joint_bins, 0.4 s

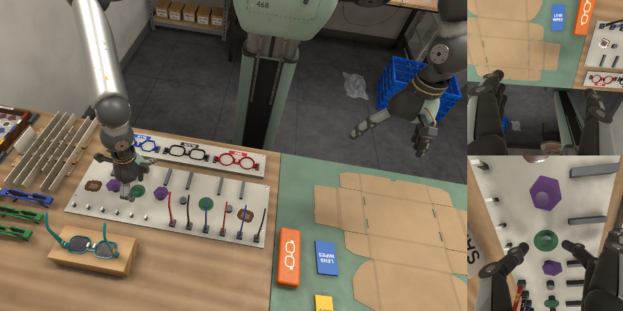R joints 92 42 -124 80 -57 7 -50, 572 -341 41, 0 0 -100, -100 2 0, 54, tips 0 -37 145, 23 100 131, 0 35 147, -23 102 129. L joints 137 46 -131 113 -74 27 -121, 486 290 327, 0 0 -100, 0 -100 0, 126, tips 0 76 145, 23 -74 147, 0 -74 147, -23 -74 147. Torso joints 783. Base. Camera 991 -34 815, -61 -4 -79, -16 98 8

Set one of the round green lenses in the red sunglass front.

124 127 128 126 131 126 127 110 128 128 128 128 128 128 128 128 128 128 128 128 128 128 128 128 128 128 128 255 128 128 128 128 128 128 128 128 128 128 128 128 128 128 128 128
